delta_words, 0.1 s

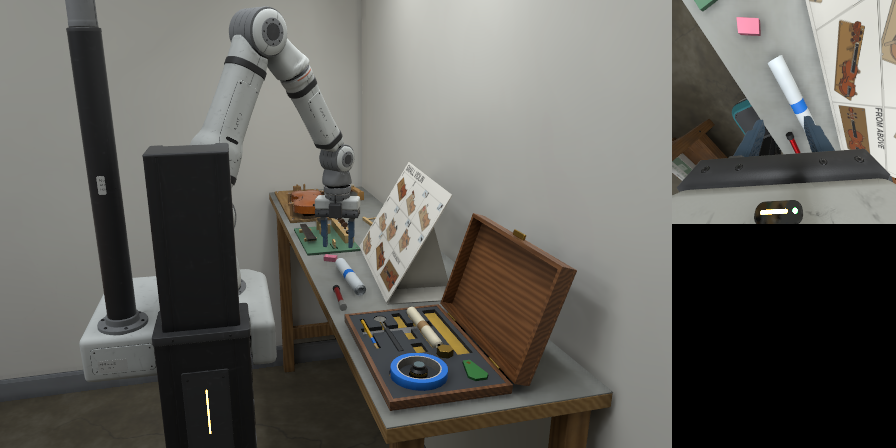R -1 475 1414, 0 100 0, 99 0 -16, 56. Base. Camera 582, 0 29 96, 100 1 0

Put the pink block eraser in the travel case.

R left 13 down 1 away 53 cw 3 B500500500
